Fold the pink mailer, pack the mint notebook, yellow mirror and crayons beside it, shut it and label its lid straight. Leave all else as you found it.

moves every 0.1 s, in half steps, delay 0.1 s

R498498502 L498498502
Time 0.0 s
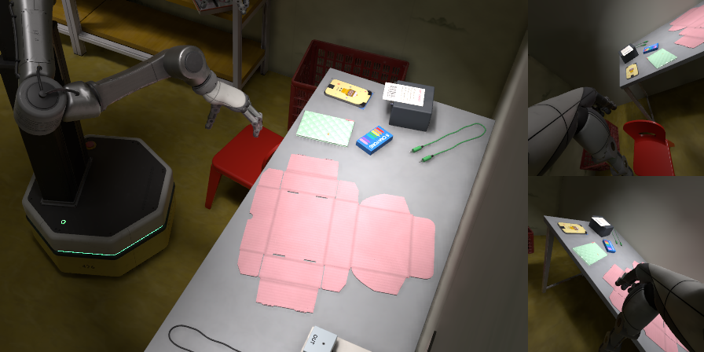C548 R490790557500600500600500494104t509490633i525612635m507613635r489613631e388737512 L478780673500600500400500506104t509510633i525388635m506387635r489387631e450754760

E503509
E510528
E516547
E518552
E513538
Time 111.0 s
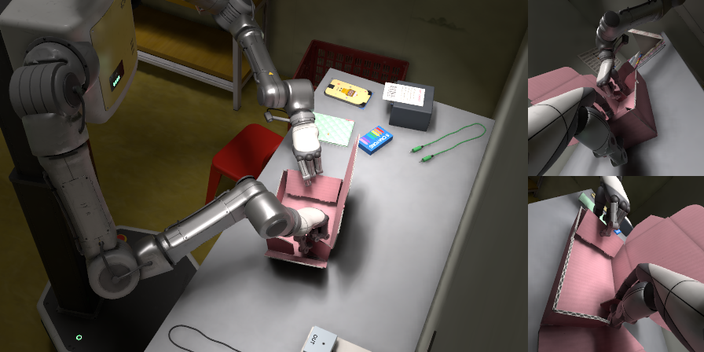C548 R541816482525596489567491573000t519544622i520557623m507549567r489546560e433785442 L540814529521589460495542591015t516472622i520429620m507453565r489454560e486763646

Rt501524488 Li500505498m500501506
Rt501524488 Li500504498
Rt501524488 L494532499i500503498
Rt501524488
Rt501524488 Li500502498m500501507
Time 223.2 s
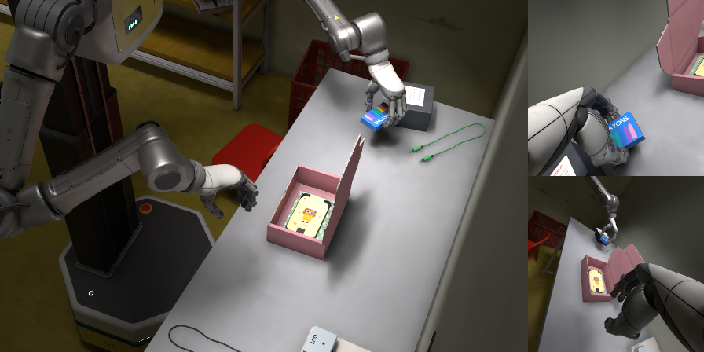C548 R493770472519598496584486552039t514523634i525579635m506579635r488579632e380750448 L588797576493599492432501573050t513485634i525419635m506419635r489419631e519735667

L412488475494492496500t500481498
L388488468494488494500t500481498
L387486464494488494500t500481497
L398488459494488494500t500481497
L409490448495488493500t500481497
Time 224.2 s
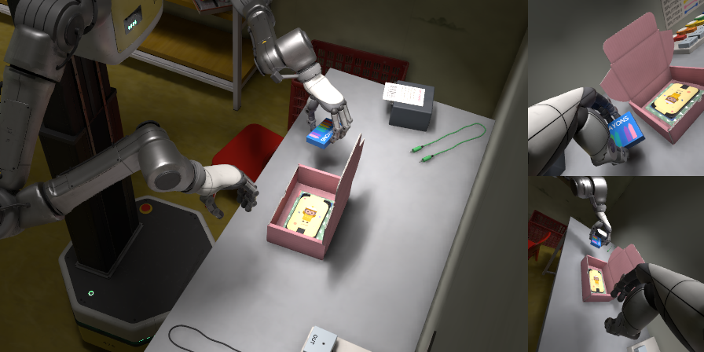C548 R492770472519598496584486552039t514523634i525579635m506579635r488579632e381750448 L547792549506598484418514556050t513485634i525419635m506419635r489419631e496765651

L471498391499482496500t500481497e490530378
L472498389499484496500t500481497e485522376
L473500391499484496500t500481497e489512381
L474502394498484494500t500481497i499510499e508494393
L478508404497484497500t500481497e509486403
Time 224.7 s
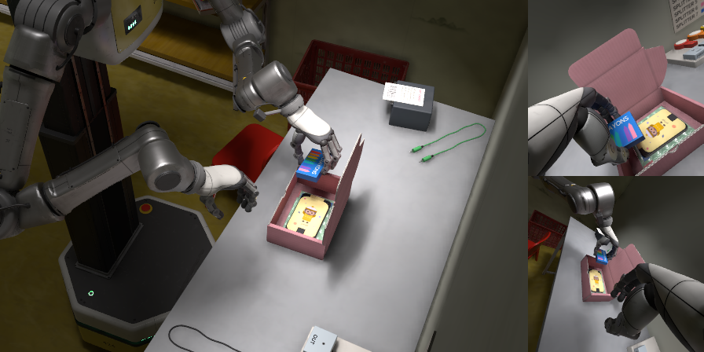C548 R492770472519598496584486552039t514523634i525579635m506579635r488579632e381750448 L540793520511598484411517542050t513485634i525419635m506419635r489419631e494769620

L490528431498488501500t500481497e499490428
L500550460501494504500t500481497e492496456
L509568484503498508500t500481497e494500477
L513572495502500510500t500481497e495500487
L511556500502500510500t500481497e499498492
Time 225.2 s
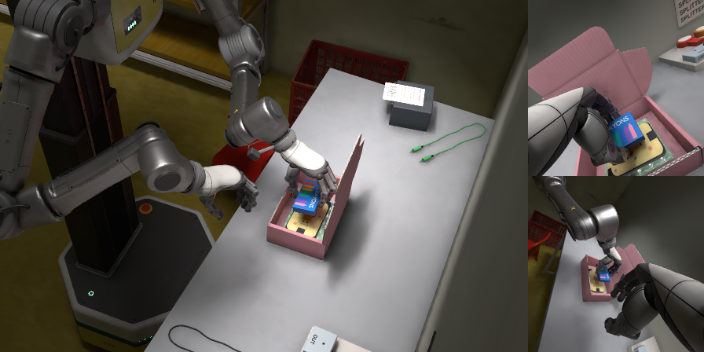C548 R492770472519598496584486552039t514523634i525579635m506579635r488579632e381750448 L539805506509599486407514535050t513485634i525419636m506419635r489418631e493768608

L505534502503500509500t500481497
L501520504504500511500t500481497
L501516504504500511500t500481497
L501510504t500481497
Lt500481497
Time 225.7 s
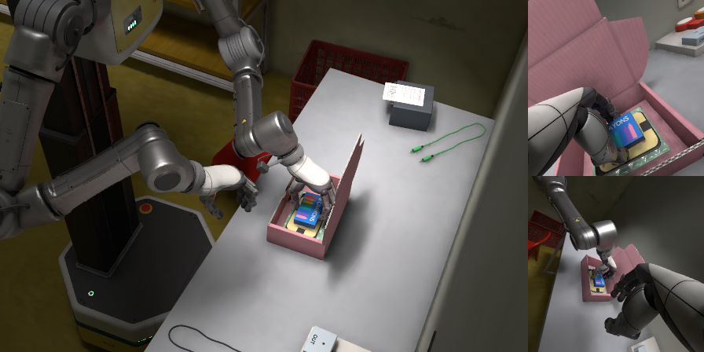C548 R492770472519598496584486552039t514523634i525579635m506579635r488579632e381750448 L540813505500599489407504535050t513485634i525419636m506419635r489418631e494767606

Lt500481497
Lt499481497
Lt499481497
Lt499481497
L499498504t499481497
L500498506t499481497
Lt499481497
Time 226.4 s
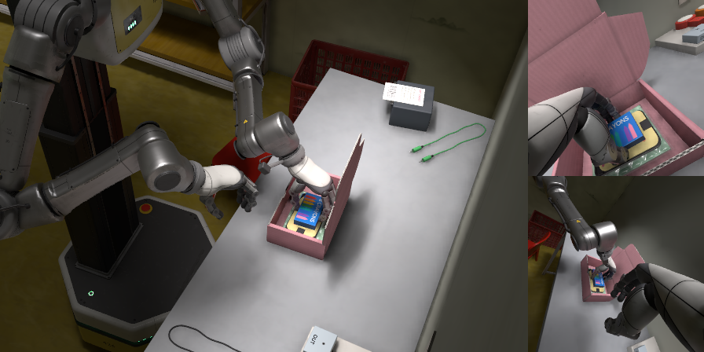C548 R492770472519598496584486552039t514523634i525579635m506579635r488579632e381750448 L541814506500599489407504535050t513485634i525419636m506419635r489418631e494767606

Lt499481497
Lt499481497m500506498
Lt499481497
Lt499491499i500505499m500503499r500501500
Lt500499500i500499500m500500501r500499500
L499498503500502500500t500501500m500499500
Li500499500m500499500r500499500
L499482503497500497500i500499500m500499500r500499500
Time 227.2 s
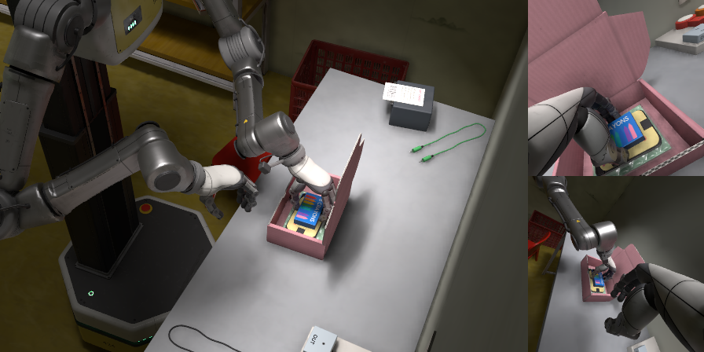C548 R492770472519598496584486552039t514523634i525579635m506579635r488579632e381750448 L541814506500599490407503536053t512487634i525418636m506417635r489417631e494767607

L497454503494500489500t500501500i500499500m500499500r500498500
L493434505495500485500t499504500i500495500m500495500r500495500
L489430506495500485500i500492500m500493500r500492500e505498509
L478430510495500487500t500502500m500494500r500494500e503500509
L465430515496500489500t500499500e497504510
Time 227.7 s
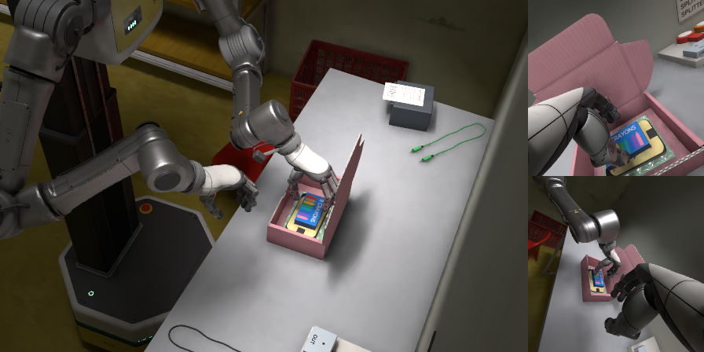C548 R492770472519598496584486552039t514523634i525579635m506579635r488579632e381750448 L540800506510598485408515536063t512491634i525411636m506411635r489410631e494768610

L465446515497500492500e494506506
L480474509
hold
hold
hold
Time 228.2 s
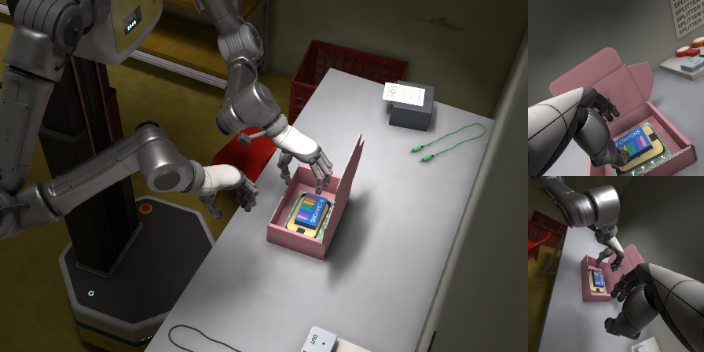C548 R492770472519598496584486552039t514523634i525579635m506579635r488579632e381750448 L535792508514598483409519535064t512489634i525409636m506410635r489409631e493769611

Li500499500m500501500
Lt499505501i498494501m500513495r500507499
Lt498512501i495486501m499532479r499529488
Lt497517499i493483499m500538459r500546462
Lt498515498i494487497m501527457r501536448
